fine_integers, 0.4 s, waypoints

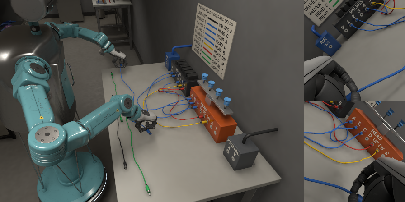R 475 -327 55, 0 0 -100, 99 14 0, 0, tips 17 37 106, 20 53 108, 6 45 63. L 442 290 55, 0 0 -100, -100 6 0, 0, tips 18 -38 105, 19 -52 108, 6 -45 62. Base. Camera 329 -973 716, 20 78 -60, 97 -25 0
47486,-32681,5535,-20541,-23745,-57,0,1718,3719,10594,1998,5259,10805,618,4517,6280,44206,28993,5531,-21547,22841,2,0,1756,-3817,10545,1896,-5245,10798,648,-4462,6243,0,0,0

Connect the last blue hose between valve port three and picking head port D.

47482,-32684,5532,-20543,-23742,-55,0,1840,4212,10327,2031,4746,10511,620,4526,6282,44204,28995,5525,-21547,22841,2,0,1968,-4922,9958,2181,-4136,10055,648,-4465,6234,3152,-1628,-19
